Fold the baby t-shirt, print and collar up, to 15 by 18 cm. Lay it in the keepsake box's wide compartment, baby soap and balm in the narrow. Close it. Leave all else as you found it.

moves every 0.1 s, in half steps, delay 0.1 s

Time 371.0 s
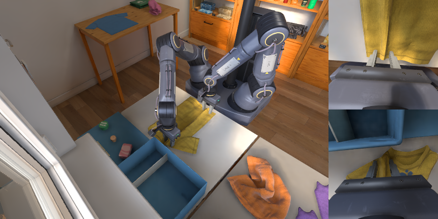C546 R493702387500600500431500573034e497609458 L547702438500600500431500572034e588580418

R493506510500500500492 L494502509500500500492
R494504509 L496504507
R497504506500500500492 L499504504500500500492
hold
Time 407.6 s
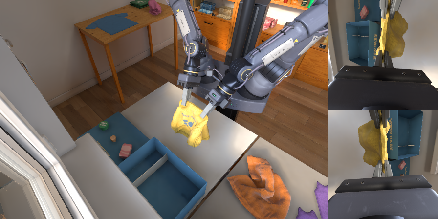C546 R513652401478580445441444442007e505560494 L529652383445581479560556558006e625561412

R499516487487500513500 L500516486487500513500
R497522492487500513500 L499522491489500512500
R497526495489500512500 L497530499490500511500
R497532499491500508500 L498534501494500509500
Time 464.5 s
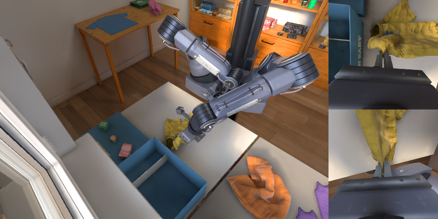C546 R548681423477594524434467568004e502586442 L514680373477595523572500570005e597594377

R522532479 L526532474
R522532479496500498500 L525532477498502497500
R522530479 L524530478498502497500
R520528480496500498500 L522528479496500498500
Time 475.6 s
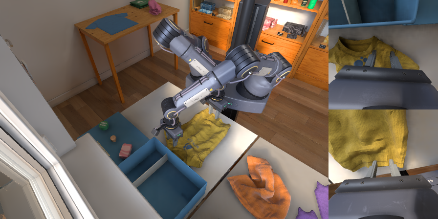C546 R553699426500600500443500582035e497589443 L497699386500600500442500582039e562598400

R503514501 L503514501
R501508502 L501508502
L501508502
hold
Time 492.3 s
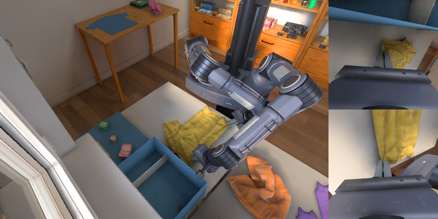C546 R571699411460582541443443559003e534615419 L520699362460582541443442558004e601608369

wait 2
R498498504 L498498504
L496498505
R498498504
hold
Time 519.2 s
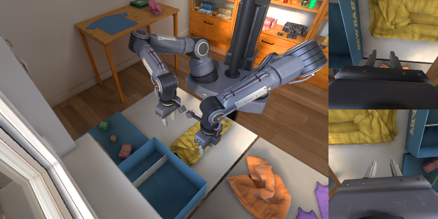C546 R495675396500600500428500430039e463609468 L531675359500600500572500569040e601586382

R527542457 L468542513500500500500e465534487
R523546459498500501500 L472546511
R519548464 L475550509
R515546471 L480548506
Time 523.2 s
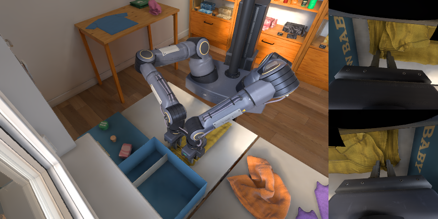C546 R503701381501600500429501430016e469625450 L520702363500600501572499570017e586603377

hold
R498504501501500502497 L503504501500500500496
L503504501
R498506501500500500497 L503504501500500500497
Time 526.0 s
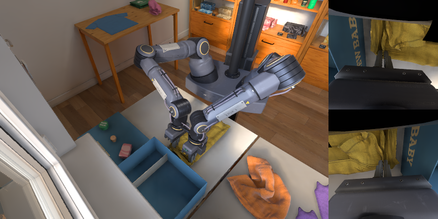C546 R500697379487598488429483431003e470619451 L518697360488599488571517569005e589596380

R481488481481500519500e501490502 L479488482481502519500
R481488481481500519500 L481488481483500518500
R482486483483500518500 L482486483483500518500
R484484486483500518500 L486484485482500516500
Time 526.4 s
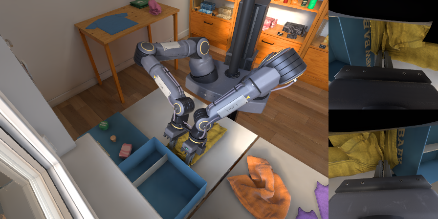C546 R495695374473593474433462435003e471615451 L513695355474593474567537565005e588591383

R488480489484500515500 L490480488482500516500
R491478494485500514500 L493476493485500514500
R495474496489500512500 L495474496489500512500
R499474498492500510500 L499474498491500508500
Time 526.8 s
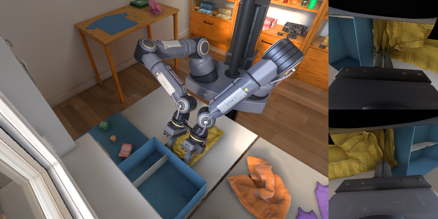C546 R493692372464587466438450440003e472612452 L511691353465587465563549560005e587587388

R500484500494500506500 L500484500494500506500
hold
R501498502 L500498500
hold
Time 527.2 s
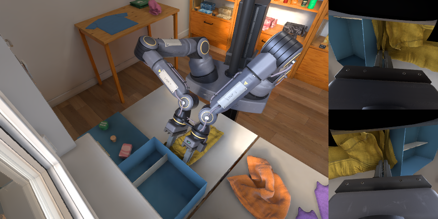C546 R492688371460583462440445442003e472610452 L510688353461584462560555558005e586583391

hold
hold
R508492509 L510492508498500501500
R518486517498500501500 L518486517497500502500
R527482523498500504500e502490503 L525484524497500502500
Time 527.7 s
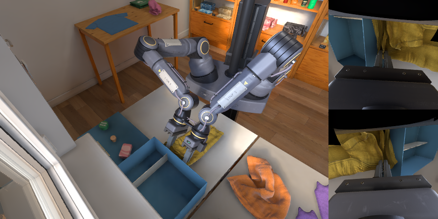C546 R493688372460584462440445442003e473609452 L511688353461584462560555558005e587583392

R532486527498500504500e503494501 L530486528498500504500
R535492532498500504500 L537492531498500504500
R540496536497500502500 L540496536497500502500
R543498541497500502500 L545500540497500502500
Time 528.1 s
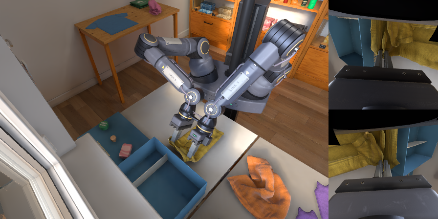C546 R499685378459582460441443443003e473607453 L516685358459582460559557557005e588576398

R547500543498500504500 L550502544497500502500
R551502546e512498485 L551502546498498504500
R551502546498500501500e514500484 L549502547498500504500
R550506549498500501500e516502480 L549506547
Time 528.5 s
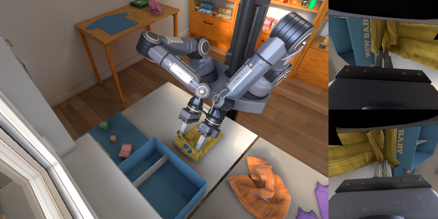C546 R509685386457580459443440444003e476605451 L526685367457580458558560556005e594573399

R553510549e522502474 L552510547498500501500
R553514549499500503500e526510467 L552514547
R549514547e528512465 L551516546498500501500
R548516545498500501500e531516463 L548516545498500501500
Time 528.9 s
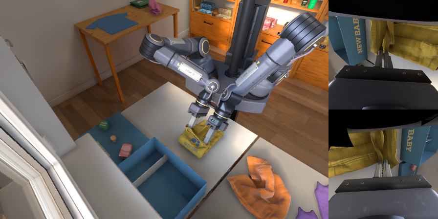C546 R519687396456579458443439444003e480605446 L537687377456579457557561555005e601573396

R547518543498502501500e536518460 L547518543497500502500
R545520540498500501500e536520460 L545520540
R540520536499500503500e533522462 L541522538
R533518533 L535520532
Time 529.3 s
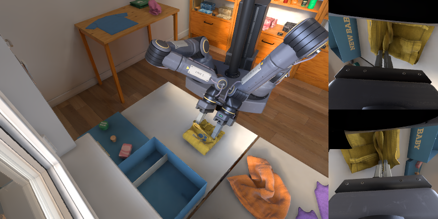C546 R529691405455579457444438445003e487609438 L546691386455578456556562554005e602576392

R529518531 L531518530
R526516526 L526516526
R522514519 L520514520
R513508513 L510508512498500501500
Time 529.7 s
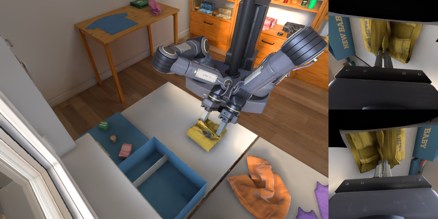C546 R535695411455578457444438445003e494613431 L553695392455578456556562554005e600580388

hold
L501500502
hold
hold
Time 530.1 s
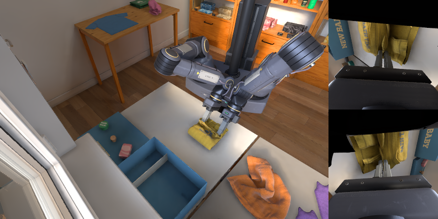C546 R537696412455578457444438445003e496614430 L554697393455578456556563554005e598582386

hold
hold
R499500503
R499500503498500501500
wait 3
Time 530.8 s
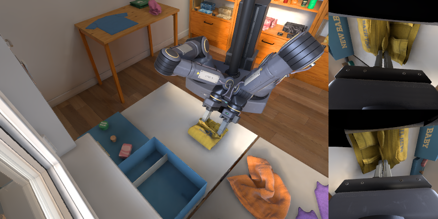C546 R537696412455578457444437446003e496614430 L554697393455578456556563554005e598582386

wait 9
R498490501499500498500 L501490502
R498480501501500497500 L499480503502500499500
R499472503 L499472503503500498500
R501468502502500499500 L501468502503498498500
R501462502503500498500e480476520 L501462502503500498500
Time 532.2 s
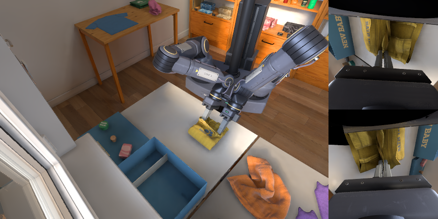C546 R537693412456579457443438445003e494611432 L554693393456579457557562555005e602578390

R499456503502500496500e478474526 L502456503502500496500
R503456505502500496500e482474524 L503456505504500495500
R508464509504500495500 L508464509504500495500
R513490513 L514490515505500497500
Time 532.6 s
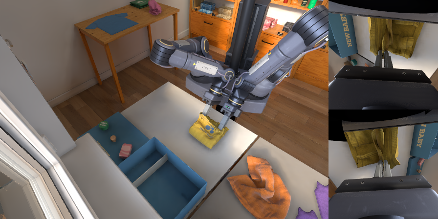C546 R537685413458581459442441444003e491605436 L555685394458581459558559556005e610568400

R516520518503500498500 L517520520503500498500
R516536518 L516536518
R515540516503500498500 L514538515502500499500
R513538513 L512536511
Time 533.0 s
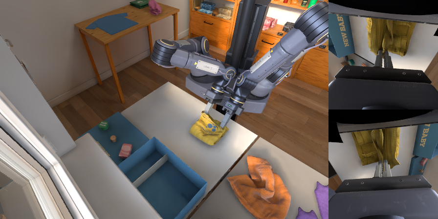C546 R540687416460583461441444442003e493607435 L558687397459583461559556558005e610569399

R508532509501500497500 L508532509501500497500
R504528507e502526489 L505528508
R503522505e501524490 L503524505502500499500
R502512503 L502514503
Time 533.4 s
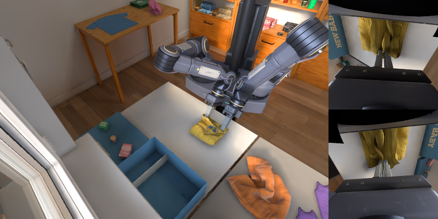C546 R542694417461584462440445442003e495612431 L559694399461584462560555558005e603576392

hold
hold
hold
hold
hold
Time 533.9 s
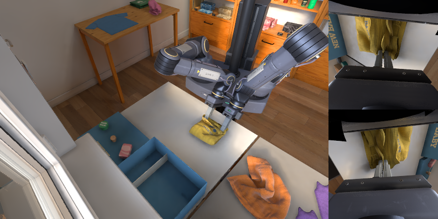C546 R542696418461584462440445442003e495614430 L560696399461584463560554559005e602578390

hold
R499500503500500500510 L501498502500500500510
L501498502500500500509
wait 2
L500500500500500500497
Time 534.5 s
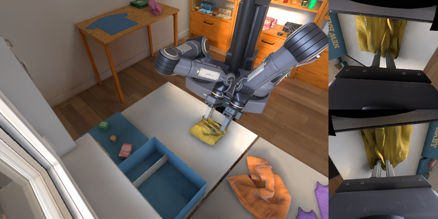C546 R542696418461584462440445442013e495614430 L560696399460584463560554559015e602577390

hold
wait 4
R502496503 L502498503
R506492506 L506492506
R510488508 L508486509497498499500
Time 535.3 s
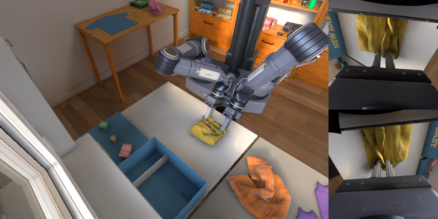C546 R542696418461584462440445442013e495614430 L560696399460584463560554559012e602577390

R512484511 L510482512
R511480514502500499500 L511480514499500498500
R514478515503500498500 L514478515502500496500
R515478516505500497500 L517478515504500495500
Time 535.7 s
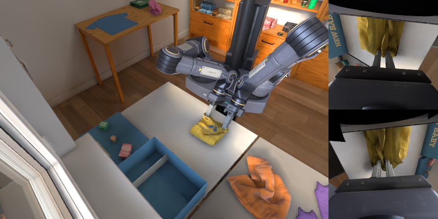C546 R544693420461584462440446441013e497612430 L562693401461584462560555559012e604574393

R515478516506500494500 L515478516506500494500
R514478515507500493500 L515480516507500493500
R513482513509500492500 L513482513508500490500
R511486510507500493500 L510486512509500492500
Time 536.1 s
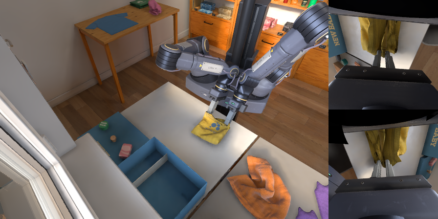C546 R547688423465587466438451439013e497609431 L565688404465587465562550561012e611567401

R508488509506500491500 L506488510507500493500
R505490508506500494500e481506507 L505490508506500494500
R504494507506500494500e485508507 L503492505504500495500
L502496503503500498500
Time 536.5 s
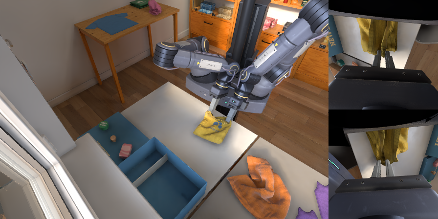C546 R549686424470591470435458437013e494608433 L567686405470590470565543563012e616563408

R501498502 L502498503
hold
hold
hold
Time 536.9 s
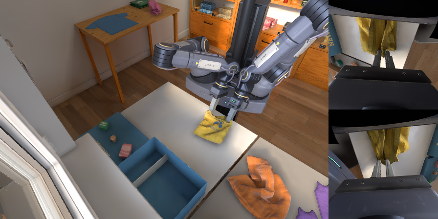C546 R549685425471591472435459436013e493609434 L567685406471591471565541564012e617562409

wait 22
R501498502500500500524 L501498502499500498524
hold
L501500502500500500500
hold
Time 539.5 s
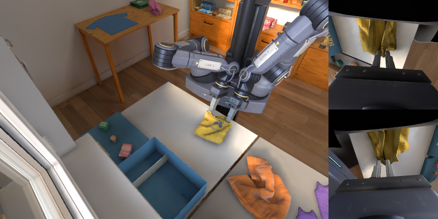C546 R549685425471591472435459436021e493608434 L567685406471591471565541564021e617562410

hold
hold
hold
hold
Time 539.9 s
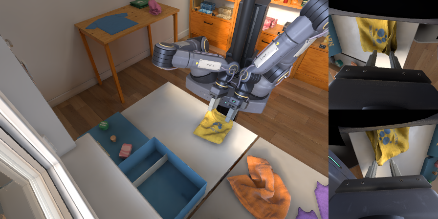C546 R549685425471591472435459436037e493608434 L567685406471591471565541564036e617562409

hold
R503498505503500498500 L503498505502500496500
R507496507506500494500 L507496507506500494500
R508494509506502491500 L507494507509500492500
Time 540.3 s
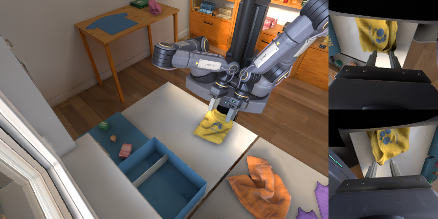C546 R550685425472592473434461435037e492609434 L568685406473592472566539564036e617562410

R508490509508502490500 L507490507510500489500e513490520
R505484508511500491500 L508484505510500489500e519490521
R501478509511500488500 L508478505511500488500e531492518
R497472509513500487500 L508472502513500487500e538496511
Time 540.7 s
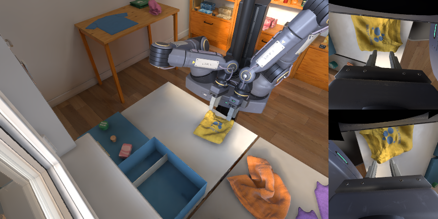C546 R551683427478595479431470434037e489609436 L569683407479596479568530567036e620560414

R493470512513500487500 L508470502513502487500
R485468514513500487500 L511468495513502487500
R479468519513500487500 L511468488513500487500
R471470521511500488500e451508550 L512470482511500488500
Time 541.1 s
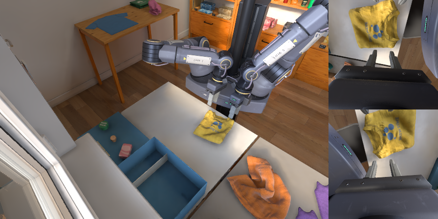C546 R549676429488599489429484431037e480609443 L571676406488599488571517569036e628560416

R467472523510500489500e451512553 L512472478511500488500
R467476523507500493500e459508550 L512476478509500492500
R472480520506500494500 L510478479507500493500
R484488513505500497500 L507486488
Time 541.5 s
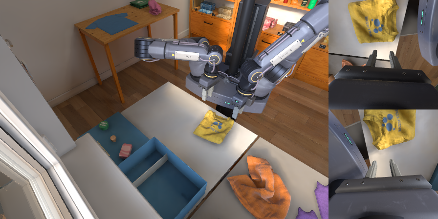C546 R542671433495600495428493431037e471610454 L573671401495600495572507569036e632560417

L502494496
hold
R501498502
R500500500500500500507 L501500502500500500508
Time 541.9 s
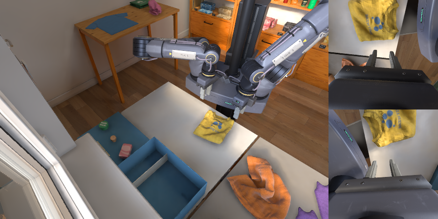C546 R541670434496600497428495430037e468610458 L574670400497600496572505570036e633560417

R503506493500498500500 L498508504500498500500
R505516482500496500500 L492516505502496499500
R510526475502494499500 L487526509502494499500
R511534469501492497500 L483534511502492499500
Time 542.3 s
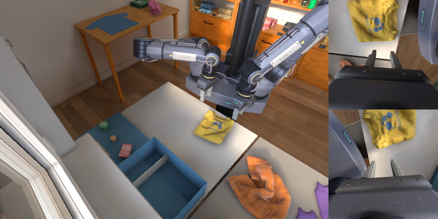C546 R541672432496600497430495429044e469611456 L573672401497600497571504571044e631560415

R511540469501492497500e508536471 L484540513502490499500
R511542469502490499500e507542470 L483542511502490499500
R510546472502490499500 L485546510502490499500
R510548475501490497500 L487548509502490499500
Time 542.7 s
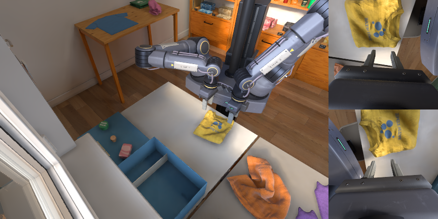C546 R544681425498600499434498425044e470618450 L569681403499600498566502575044e622562409

R509544480501492497500 L491546508502492499500
R507542486502494499500 L493542507502494499500
R505536490500494500500 L494536506502494499500
R505530492500496500500e503524491 L497528502
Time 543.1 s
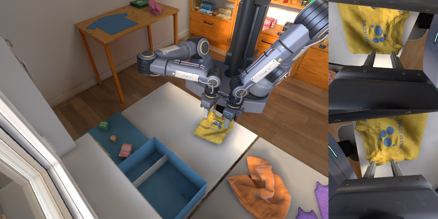C546 R545691421499600500439500421044e472625446 L567691404500600500561500579044e611566403

R503516498e500520496 L499518503500498500500
R503506501e499510498
hold
L501498502
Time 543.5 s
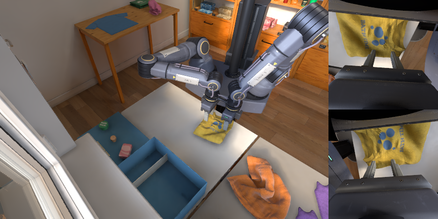C546 R545694420499600500440500420044e472628445 L567694404500600500560500580044e606568401

hold
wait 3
R501504502 L501506502
R500514500 L500514500
R500524500499498498500 L498522501
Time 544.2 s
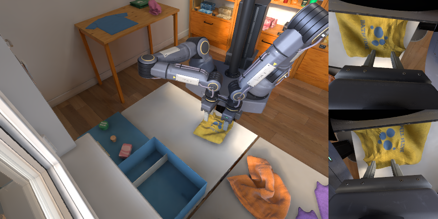C546 R545694420499600500440499420044e472628445 L567695404500600500560500580044e606568401

R500528500 L497524499
R500526500 L498526501
R500522500 L500522500
R501518502 L501516502
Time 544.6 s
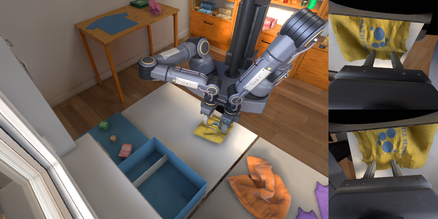C546 R545700419500600499440500420043e472631445 L566700404500600500560500580044e600571399

hold
R501508502 L500506500
R501506502 L500504500
R501504502
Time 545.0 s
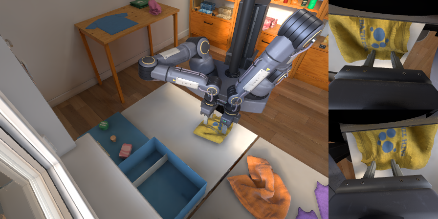C546 R545700419500600499440499420043e472631445 L566701404500600500560500580044e599571399

L501504502
L501502502
hold
R501504502
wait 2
R501504502502500499492 L501502502500500500492
hold
L501504502
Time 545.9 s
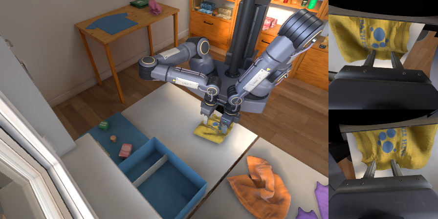C546 R545700419500600499440500420043e472631445 L566700404500600500560500580044e599571399

R499504503500500500492
L501504502499500498492
R499506503501500502492
L501502502500500500492
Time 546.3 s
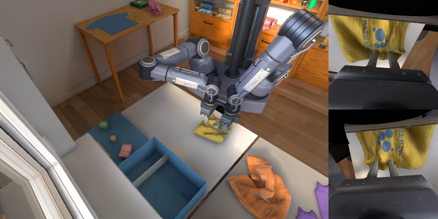C546 R545700419500600499440500420030e472631445 L566700404500600500560500580030e599571399

R502504503502500499492
R502504503502500499500 L503504501500500500492
R500504504502500499493
L501504502500500500494
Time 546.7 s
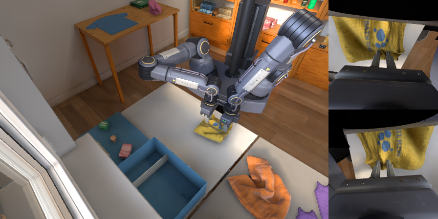C546 R545700419500600499440500420016e472631445 L566700404500600500560500580016e599571399

R499506503500500500496
L503504501500500500496
R500504504501500502497
L504502502500500500497
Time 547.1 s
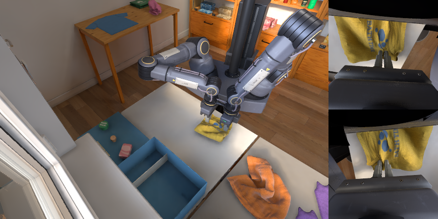C546 R545700419501600499440500420008e472631445 L566700404500600500560500580005e599571399

hold
L502504503
R499506503502500499497
hold
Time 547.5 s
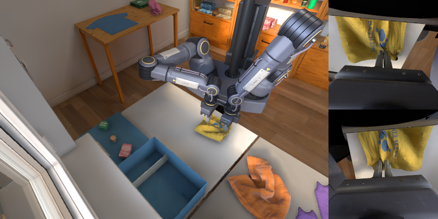C546 R545700419500600499440499420007e472631445 L566701404500600500560500580002e599571399

R499504503
hold
L503504501
hold
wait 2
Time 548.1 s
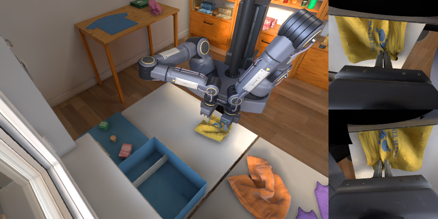C546 R545700419501600500441500420006e472631445 L566701404500600500560500580002e599571399

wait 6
R499500503 L501498502
R499496503 L501492502
R499490503501502502500 L501488502
R498484501 L501482502
R498480501 L500480500
